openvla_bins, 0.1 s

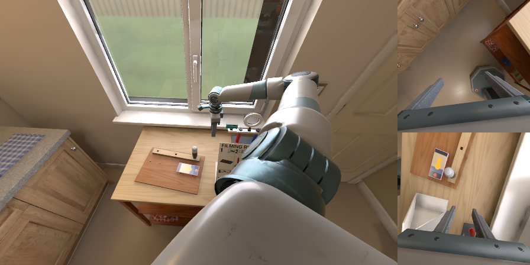R 90 -8 909, 0 68 74, 0 -74 68, 51. L -528 480 391, 0 69 73, 63 -57 53, 128. Base. Head -51 47. Camera 1673, 0 -68 -73

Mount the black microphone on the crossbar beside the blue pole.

110 139 122 126 126 127 102 128 128 128 128 128 128 255 128 128 128 128 128
